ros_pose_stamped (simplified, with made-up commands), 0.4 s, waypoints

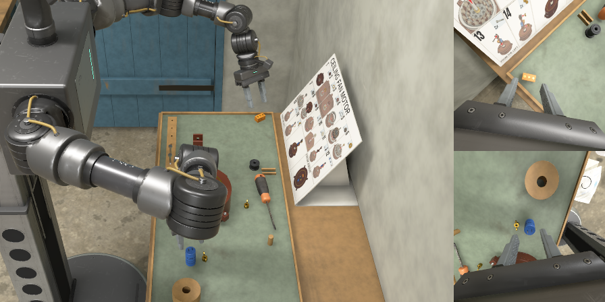R 387 -229 107, 0 0 -100, -93 -37 0, 44. L 606 386 78, 24 -37 -90, -83 -55 0, 46. Base. Camera 405 -1148 1294, 5 73 -69, 100 -4 4
right_pose: {position: {x: 0.3868, y: -0.2286, z: 0.1068}, orientation: {x: -0.828, y: 0.561, z: -0.002, w: 0.001}}
right_gripper: {position: 0.0439}
left_pose: {position: {x: 0.6062, y: 0.3862, z: 0.0781}, orientation: {x: 0.858, y: -0.461, z: 0.198, w: 0.109}}
left_gripper: {position: 0.0461}
base: {forward: 0.0000, left: 0.0000, turn_left: 0.000}

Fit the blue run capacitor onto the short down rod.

right_pose: {position: {x: 0.3871, y: -0.2273, z: 0.0941}, orientation: {x: -0.828, y: 0.561, z: -0.002, w: 0.001}}
right_gripper: {position: 0.0389}
left_pose: {position: {x: 0.6063, y: 0.3864, z: 0.0780}, orientation: {x: 0.858, y: -0.461, z: 0.198, w: 0.109}}
